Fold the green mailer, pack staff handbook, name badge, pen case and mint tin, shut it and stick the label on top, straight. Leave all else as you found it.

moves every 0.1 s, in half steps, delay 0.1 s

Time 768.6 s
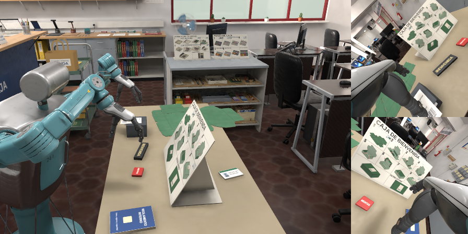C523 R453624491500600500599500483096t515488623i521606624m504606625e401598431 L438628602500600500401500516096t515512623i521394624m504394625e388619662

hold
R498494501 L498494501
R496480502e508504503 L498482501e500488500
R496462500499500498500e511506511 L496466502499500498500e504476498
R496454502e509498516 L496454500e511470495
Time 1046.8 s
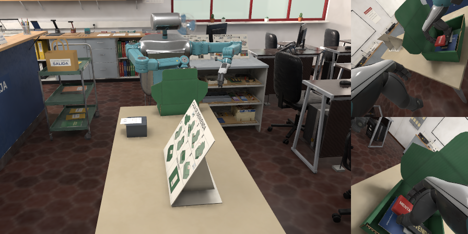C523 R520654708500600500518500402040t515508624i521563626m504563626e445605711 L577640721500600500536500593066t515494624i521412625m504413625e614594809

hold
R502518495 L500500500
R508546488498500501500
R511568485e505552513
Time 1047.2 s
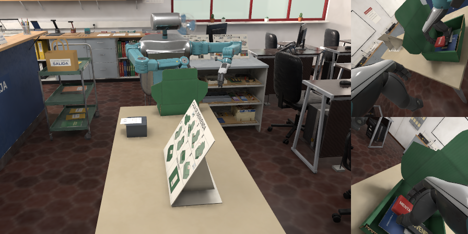C523 R521657707500600500518500402040t515508624i521563626m504563626e445606711 L577640721500600500536500593066t515494624i521412625m504413625e614594809

R509572490497500499500e500572520
R505566496e498568520
R502552499497500499500e496550517
R500536500e497534512
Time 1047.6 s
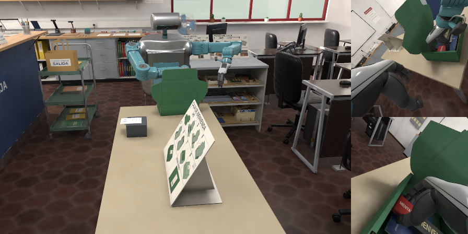C523 R522671705500600498518498402040t515508624i521563626m504563626e446618714 L577640721500600500536500593066t515494624i521412625m504413625e614594809

hold
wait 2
R500502500t500511500i500493498m500497499
Rt500504500i500498499m500499500 Lt500495500i500503500m500502500
Rt500499500i500501500m500501500 Lt500499500i500502500
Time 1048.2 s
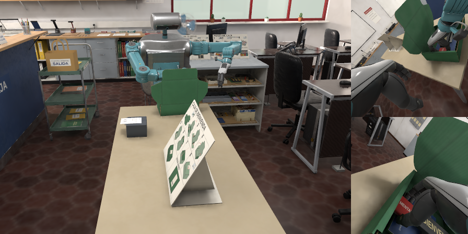C523 R522674705501600498518498402040t515508624i521563626m504563626e445622716 L577640721500600500536500593066t515494624i521412625m504413625e614594809

Rt500499500i500502500m500501500 Lt500494500i500504500m500502500
Rt500498500i500502500m500502500 Lt500501500i501500500m500501500
Rt500498500i500503500m500503500 Li500499500
Rt500495500i500507500m500507500
Rt500490499i500519499m500517499
Rt500489499i499526498m500517499
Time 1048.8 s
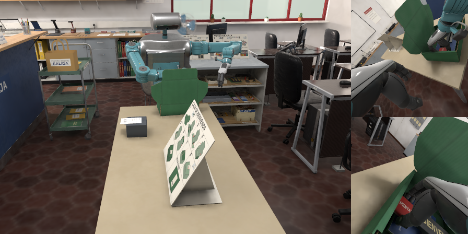C523 R522674705501600498518498402048t515505624i521567626m504568626e445622716 L577640721500600500536500593062t515492624i521414625m504415625e614594809

Ri499523498m500513500 Lm500499500
R501498502t500497500i500507499m500506500 L499500498498502501500
R500486504t500508501i500496501 L495496489497514503500
R499468507 L491492478496528506500
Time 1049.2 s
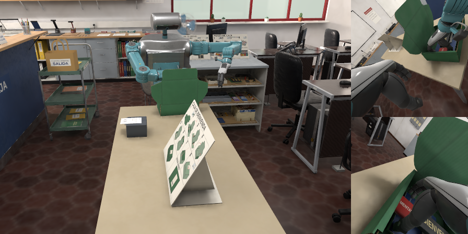C523 R522674705500600498518498402079t515495623i521593624m504585625e445622716 L577640721500600500536500593063t515492624i521414625m504414625e614594809

R499448507i500496501 L488488472494536507500
R499432507t500505500 L488488472493536505500
R498424510t500505500e505456487 L491488473492536506500
R494428511500496500500t500502500e501440482 L491488473492536508500
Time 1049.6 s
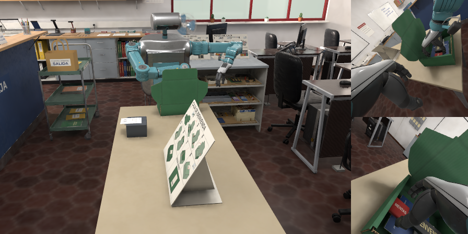C523 R522664706501600498518498402068t515503624i521586625m504586625e445619715 L574638716496600497556505583063t515492624i521414625m504414625e615594804

R480448498497484499500t501511500i500492500m500496500e470450476 L492488475494536507500
R463470483497470497500t500502500i500499500m500500501e432472472 L490488476494536507500
R452482473496462495500i500501500m500501500e409486473 L490490476494536507500
R452482473495462493500m500502500e403492480 L492490475492536506500
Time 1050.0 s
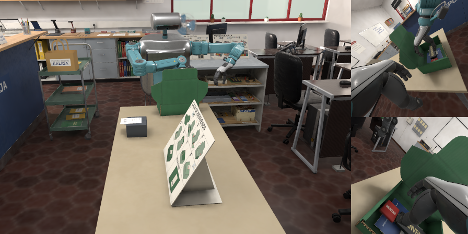C523 R518653706502600496529496404057t516511625i521582625m504584625e439609710 L572636710489599494575512565063t515492624i521414625m504414625e615594796

R452484474495462493500e402502489 L494488476492538506500
R451484475496460495500e401502496 L494488476492538508500e492496449
R451484475496460495500e401496502 L493490477494536507500
R451482475495462493500e402488509 L493490477493536505500
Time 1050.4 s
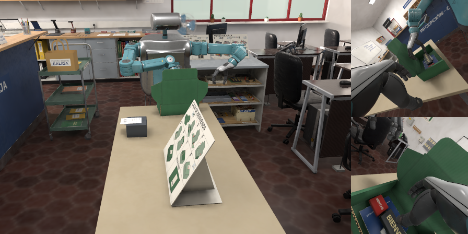C523 R508649700508599494555490417062t515508624i521585625m504586625e419609707 L570633705482598492589520541063t515492624i521414625m504414625e613595786

R449482478495462493500 L493490479493536505500
R448484479496462495500 L493490477494536507500
R447484477498462494500 L493492477494536507500
R447484477498460494500 L493494477493536505500
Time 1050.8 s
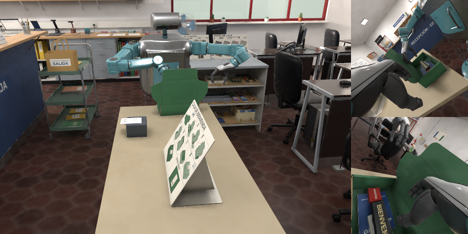C523 R498645696514599493575485436063t515508624i521585625m504586625e399606710 L569631701475597493595526515063t515492624i521414625m504414625e610595774

R448484479495460493500 L490494480492536506500
R446484479495460493500 L488496481494536507500
R444484480496462495500 L486496482494536507500
R443482478496462495500 L481498482493536505500
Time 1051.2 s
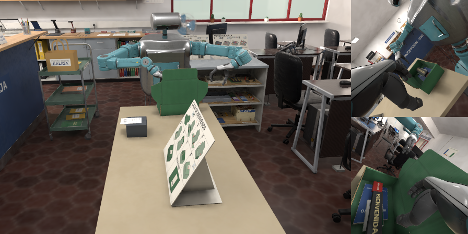C523 R487642691520598495590480460063t515508624i521585625m504586625e384602716 L566630697469595496594531488063t515492624i521414625m504414625e604596762

R443482478495460493500 L480500484493536505500
R443484478495460493500 L478500483493532505500
R442486481495460493500 L456500484497520503500
R442484481496460495500 L433500485e480498478
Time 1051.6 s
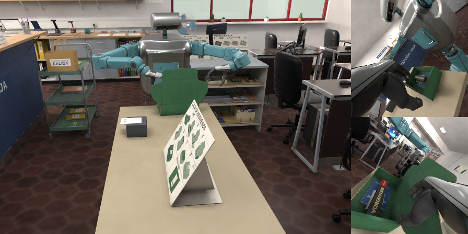C523 R475638687525597497596475487063t515508624i521585625m504586625e375602721 L562629693464593500587534463063t515492624i521414625m504414625e595597750

R440484482496460495500 L422500485e485496485
R440484482493460494500 L425498486
R438484481493460494500 L441500488
R438484481496460495500 L458500492
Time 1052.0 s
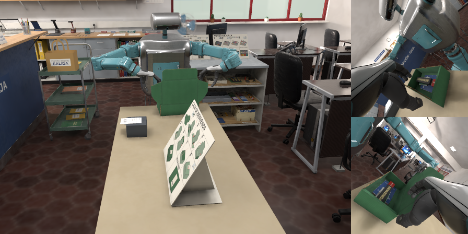C523 R462635683530595502594470515063t515508624i521585625m504586625e374604723 L547629690464593501586534461063t515492624i521414625m504414625e591596745

R439486478496460495500 L479500496498500501500
R442486475494460496500e527488478
R454484467494460496500
R471486462495460498500
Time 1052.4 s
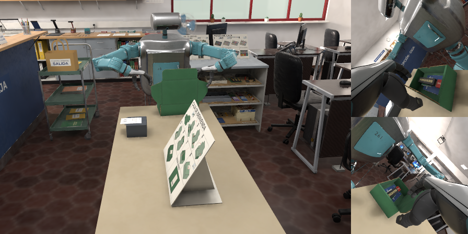C523 R449631679534594507584467542063t515508624i521585625m504586625e377604720 L542629689464593500585533460063t515492624i521414625m504414625e589597744

R505492465495460498500
R537498476495462498500
R565500494496476500500
R579502508499490503500
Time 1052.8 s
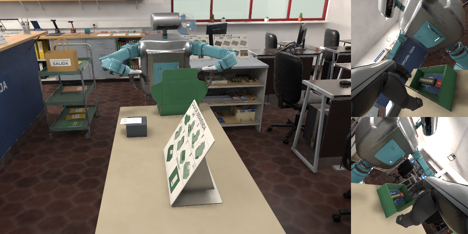C523 R449629672535593513568465565063t515508624i521585625m504586625e393601711 L542629689464593500585534460063t515492624i521414625m504414625e589597744

R580500514
R575500514e529498492
R559500512e521496493
R542500508
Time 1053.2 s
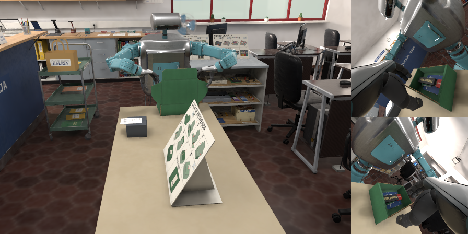C523 R465629674533593514565466568063t515508624i521585625m504586625e402601708 L542629689464593500585534460063t515492624i521414625m504414625e589597744

R521500504
hold
hold
R500500500
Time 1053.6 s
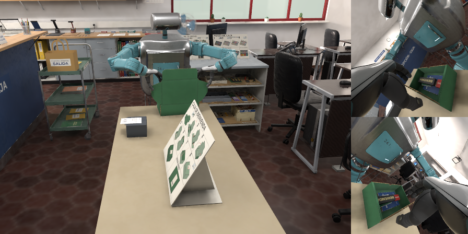C523 R471629675533593514565467568063t515508624i521585625m504586625e405601708 L542629689463593500585534460063t515492624i521414625m504414625e589597744

hold
R501500502499508498500 L498500501501492502500
R503500503500522496500 L494500502502478504500
R502500506502534495500 L493500505500468504500
R503498507504538494500 L494498507498462505500e548500552
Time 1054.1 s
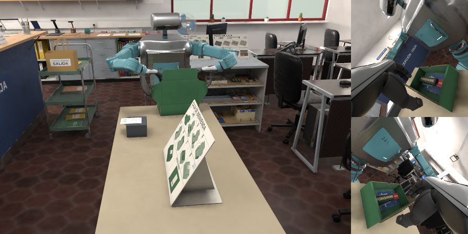C523 R471629675535593512569466563063t515508624i521585625m504586625e401603709 L541629689463593498588535467063t515492624i521414625m504414625e592598747

R502498510504538494500 L495498509500462506500
R502498514507536495500 L495496513504464509500
R503496516507536495500 L494496516506464508500
R503498516508536494500e449500528 L491498515508462508500
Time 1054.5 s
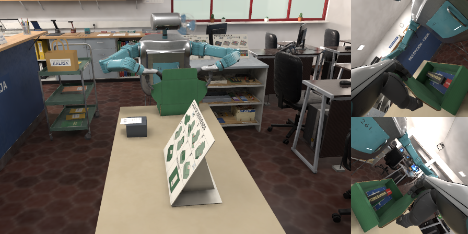C523 R472629677540591504583462541063t514507624i521585625m504586625e388606714 L540629690461591489592538491064t515493624i521414625m504414625e601598757

R505498517509536496500 L488498514507462506500
R507498517510536498500t502502500 L487500514507464506500t502498500m499500500
R511500517510536498500t503503500m499501500 L484500513509464505500t503497500
R514500518510536498500 L480500510510464504500
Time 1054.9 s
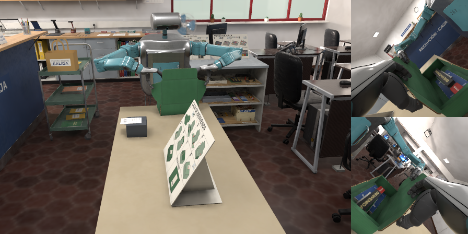C523 R473628680542591499589458516065t513505624i521585625m505585625e378605720 L538628693461590482589542518065t513495624i521414625m504415625e607598768

R519500520511534500500t504505501 L473500509509468505500t504496501
R529500523509526501500 L465500510509474505500t504495501
R538500523506516500500t504505501 L457500507506482504500e498480496
R546500522t503506500 L451502503t503494500
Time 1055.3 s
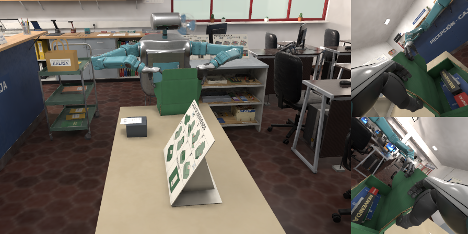C523 R477628684542591495590458492065t515505624i521585625m504586625e374603723 L533628695463591480581542540065t515495624i521414625m504414625e609596772

R539500516500502500500e517486484 L459500500
Rt502506500 L478500499
Rt501505500 L494500500t501496500
R500500500
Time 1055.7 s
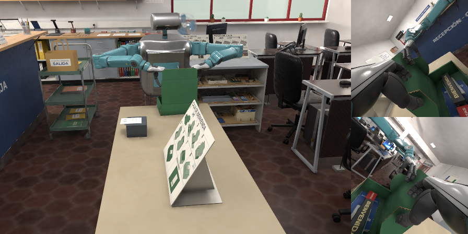C523 R484628688542591495590458489063t516508625i521585625m504586625e377600720 L525628696463591480579542544063t517492624i521414625m504414625e608593769

Lt500496500
R496500500t500502500i500498500m500497500 L504498500t500498500i500503500m501503500
R469490493t499500500i500492500m500491500 L530490505t499499500i500509500m501508500
R443478487i500488500m500488500 L558478510t499500500i500512500m500512500
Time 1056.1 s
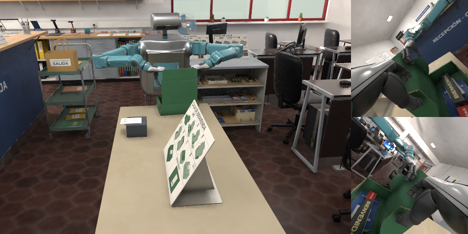C523 R483628687542591495590458489062t516508625i521585625m504586625e376600720 L525628696463591480579542544062t516492624i521414625m504415625e608594770

R431468486t499501500i501500500m500499500 L571470514t500496500i500501500m499500500
R429468486t500511499i500499499m500502499 L571468514t501485499i500504499m500499499
R427476485t501527496i500489498m500496498 L573476513t502469495i500514497m500506498
R428484485502502499500t503537491i499478495m501488497e466492534 L566482518501500497500t503462490i500523495m501513497e510492539
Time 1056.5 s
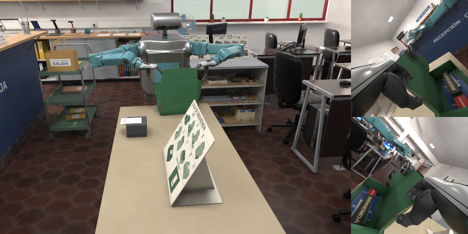C523 R470623685542591494590458489053t515511624i521579625m504580625e369600726 L538623698463590479579543544051t515487624i521422625m504420625e611594778

R448474485511510495500t500497501i500499501m500496501 L518466533496506486500t499504501i500499501m500500501e507480527
R470460485522520491500t499490503i500505502m500502502 L466454549492512475500t498515504i500492503m500500502e503472512
R479454487528526490500t498485504m500501501 L444494552491514467500
R483450485528526488500i500502500m500499500 L446548547491514467500
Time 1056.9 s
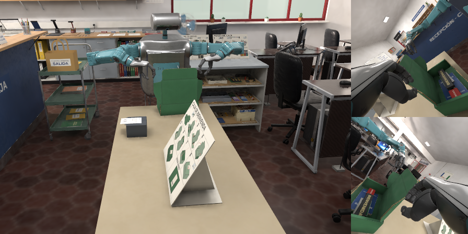C523 R459617682545589498587456479031t516526623i521570625m504573625e363598731 L543616705470593478584537539029t516472623i521431625m504426625e613591784

R486452487528526488500 L457588538491514469500
R490452487528526488500 L467602529489514470500
R499452487528526488500 L471604525489514468500
R511454489528526488500 L473604522489514470500
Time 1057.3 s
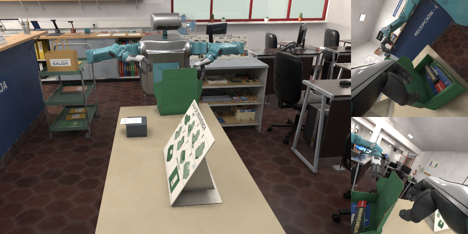C523 R456606680553585507577456454035t515522624i521572625m504572625e362595733 L535631713490596473594518528036t515479624i521428626m504428625e612591782

R525462492526528489500e507474495 L479608517492512475500e491518467
R536470493526528489500e510472492 L486602513494510481500
R544478497528526488500 L492564508
R548488500528526488500 L499524503498502496500
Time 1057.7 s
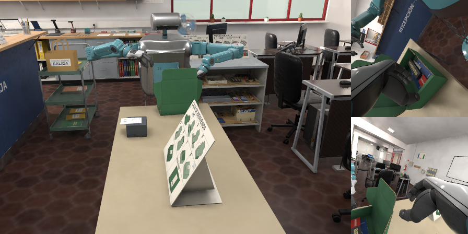C523 R461598678561578512563461432036t515522624i521572625m504572625e363590732 L531653716505594467598501519036t515479624i521428626m504428625e610595775

R550494501527526487500
R549496503527528487500 L500498500
R549498503528528488500
R551498502528526488500
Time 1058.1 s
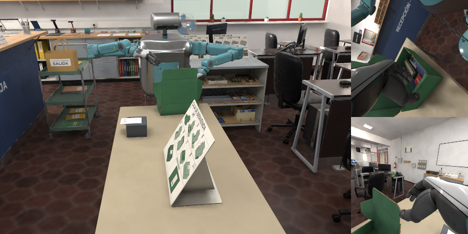C523 R472596678570570514545472415036t515522624i521572625m504572625e366586729 L531656717506594466598500518036t515479624i521428626m504428625e610597774

R551502502528526488500
R551508502528526488500e531484476
R554524504522522491500e534496473
R554536505516516491500e538506471
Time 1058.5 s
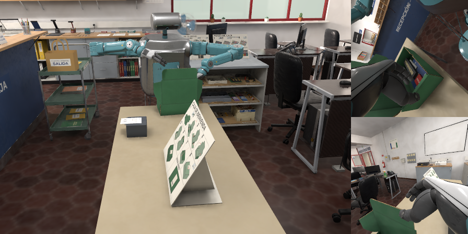C523 R483596678578561513526487404036t515522624i521572625m504572625e372582724 L531656717506594466598500518036t515479624i521428626m504428625e610597774

R536530504508510494500e526508480
Re510508492
hold
hold
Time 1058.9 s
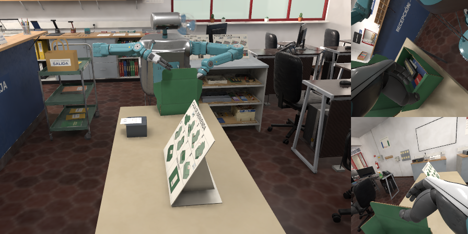C523 R490601679581557511518493402036t515522624i521572625m504572625e377583720 L531656717506594466598500518036t515479624i521428626m504428625e610596774

hold
hold
R507510501t500503500i500498500m500498500 L500514500t500496500i500504500m500503500
R512518503t500505500i500496500m500496500 L502526499t500494500i500506500m500505500
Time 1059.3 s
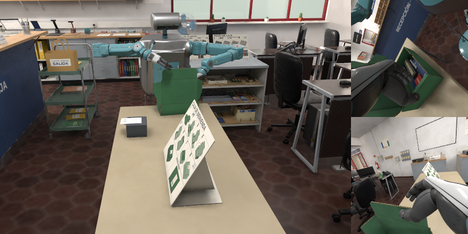C523 R490601679581557511518493402036t515522624i521572625m504572625e377584720 L531656717506594466598500518036t515479624i521428626m504428625e610597774

R517522504m500496500 L502532499i500506500m500505500
R517520504t500504500i500496500m500496500 L500532500t500495500i500506500m500505500
R516520502498500501500t500504500i500496500m500496500 L498532501t500496500i500506500m500505500
R514520503i500496500m500496500 L499530498500498500500t500496500i500506500m500505500
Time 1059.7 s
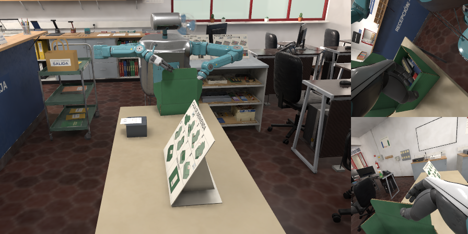C523 R493605680581557511519493402026t515527624i521568625m504568625e379586718 L531662717506594466598500518024t515473624i521435626m504433625e610599774

R510512502t500504500i500496500m500496500 L500518500t500496500i500507500m500505500
Rt500504500i500496500m500496500 L500506500t500496500i500507500m500505500
Ri500496500m500496500 L500500500t500496500i500507500m500505500
Rt500504500i500496500m500495500 Lt500495500i500502499m500505500
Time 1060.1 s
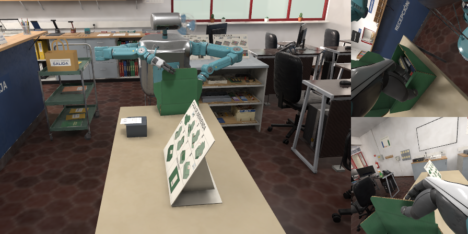C523 R495607680581557511519492402017t515531624i521563625m504563625e381588717 L531666717507594467598500519012t515468624i521442626m504440626e609601773

Rt500504500i500496500m500495500 Lt500495500m500506500
Rt500504500i500496500m500495500 Lt500500499m500506500
Rt500504500i500496500m500495500 Lt501488495i499513496m500504497
Rt500504500i500496500m500495500 Lt503475489i498521492m500508494
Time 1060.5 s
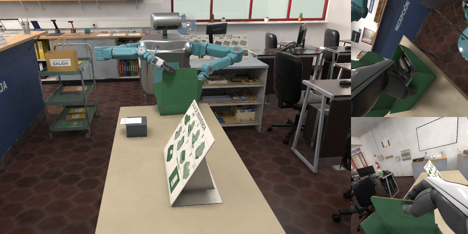C523 R495607680581557511519492402007t515536624i521558625m504557625e381588717 L530666717506594466598500519007t515466625i521443626m504444627e609601773

Rt500504500i500495500m500495500 Lt505464483i498525488m501511493
Rt500504500i500495500m500496500 Lt504465483
Rt500506498i500497499m500498499 Lm501509496
R501502502492500497500t502519492i499489495m500494496
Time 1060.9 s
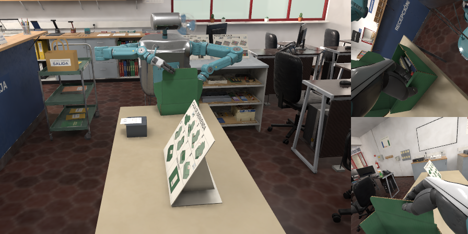C523 R495607680581557511519492402000t516538625i521554626m504553626e381588717 L531666717507594467598500519003t516464624i523446626m505446624e609601773

R500502504476500495500t504531484i499482490m501490494 Li497524488m500510495
R499502507465500493500t504533482i499479489m501489494
R497502508462500492500t504532483i499477488m501488494
R498502510462500492500
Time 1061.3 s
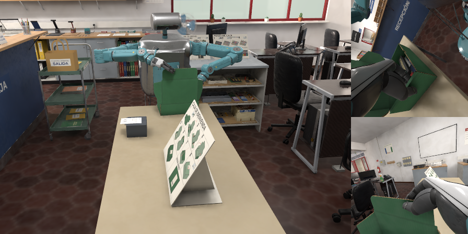C523 R495608681583556503518478404000t516542623i519554625m505552625e380593718 L531666717506594467598500519003t515464624i522446626m504445625e609601773

R499502509462500492500m500489494e492548508
R499504509462498492500t502532483m499490494
R499504509460498493500
R498508512460500493500
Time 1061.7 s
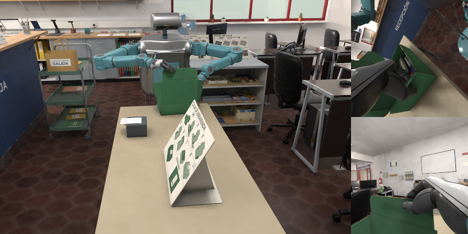C523 R495608682586550488516452414000t518541624i521555626m505550624e378604719 L531666717506594467598500519003t515464624i522446626m504445625e609601773

R498512512462500492500t500531483i498475487m502493496
R499518509462500492500
R500524504462500492500t498529484i498473485
R501532502462500492500e512582534
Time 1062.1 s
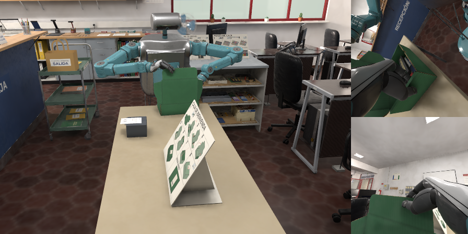C523 R494609684588540475513429431000t520544623i521557626m504549624e378617723 L531666717506594466598500519003t515464624i521446626m504445625e609601773

R504542498462500492500t496527486i498470485e518592542
R503546497465500495500t499528484i498473487m500491494e524594546
R505546496474500496500e527588549
R505538496481500497500e535584552
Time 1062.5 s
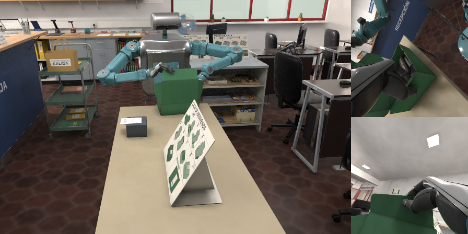C523 R494612684590527466509412454000t521547622i522559626m505552625e380634731 L531666717506594466598500519003t515464624i521446626m504445625e609601773

R504534498483500496500e537576552
R502536495482502499500e525546533
R504538494480500498500t499526485m501485492e503504501
R503536497477498497500e489472474
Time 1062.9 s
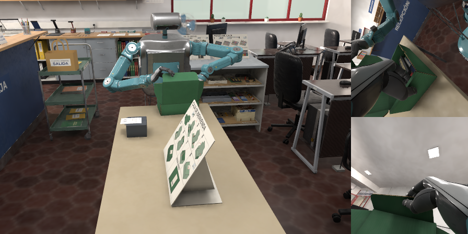C523 R494617684590518462506405468000t521546622i523558626m504555626e386647740 L531666717506594466598500519003t515464624i521446626m504445625e609601773

R503530501482498499500i497475488e488468472
hold
R501502502510500502500t502529484i497477489
R500486504526500504500
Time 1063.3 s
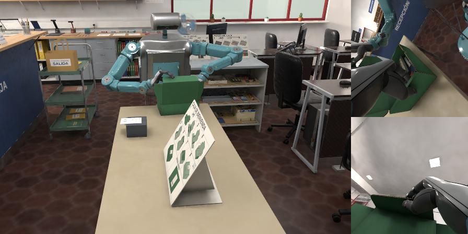C523 R494621684591511460503402481000t519545623i521556626m503556626e385643736 L531666717506594467598500519003t515464624i521446626m504445625e609601773

R498476510528498505500e503526529
R499478513526498504500e491498504
R500480511524498505500e479464476
R502482506525498507500
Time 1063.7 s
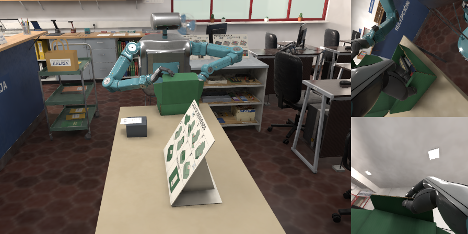C523 R494616686591519462506406466000t520544623i523556626m504554625e385646739 L531666717506594466598500519003t515464624i521446626m504445625e609601773

R502478504528500505500
R501482502526500506500t501530483m501487493
R501492502515500505500
R500498500
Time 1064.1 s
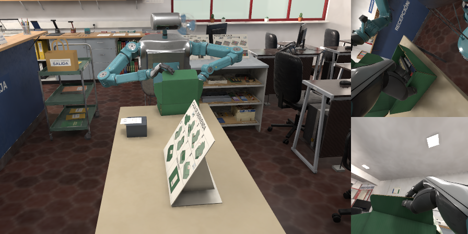C523 R494613687590529467510414449000t521544623i523556626m503552625e379633731 L531666717507594467598500519003t515464624i521446626m504445625e609601773

hold
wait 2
Rt501525487i497481492m504490495 Lt504472488i498520491m500508496
Rt500510496i498492497m502496498 Lt501489496i499508497m500503498
Rt499500500i499500500m499500500 Lt500501500i500499500m500499500
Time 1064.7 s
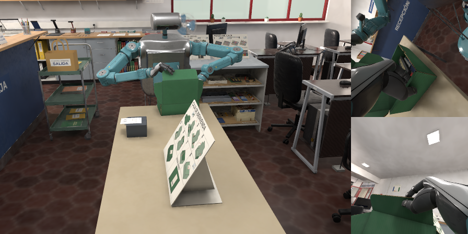C523 R494612687590531468510415448000t521544623i524556626m502552625e379631730 L531666717506594467598500519004t515464624i521446626m504445625e609601773

Rt499499500i499501500m497501500 Lt500501500
Rt499498500i500502500m499501500 Lt500501500i500498500m500498500
Ri500502499m499502499 Lt500501500i500498500m500497500
Rt499495500i500504499m499506499 Lt500504499i500494499m500495500
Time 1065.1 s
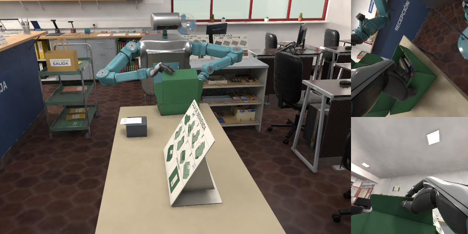C523 R494612687590531468510415448000t521542623i523559626m501554626e379631730 L531666717507594467598500519008t515467624i521444626m504444625e609601773

Rt496486500i499509499m500512499 Lt500510499i500488499m500490500
Rt496481501i499513500m501515500 Lt500514500i500484500m500485501
Rt496480501i499516500m501516501 Lt500516500i500483500m500483500
Rt497481501i499517500m502518501 Lt500516500i500483500m500482500
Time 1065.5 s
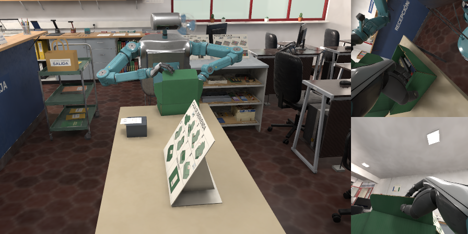C523 R494612687590531468510415448021t518530624i522567625m501565624e379631730 L531666717507594467598500519028t515476624i521433625m504433625e609601773

Rt498484500i499514500m502516500 Lt500512500i500487500m500487500
Ri499508500
Rm501505500
hold
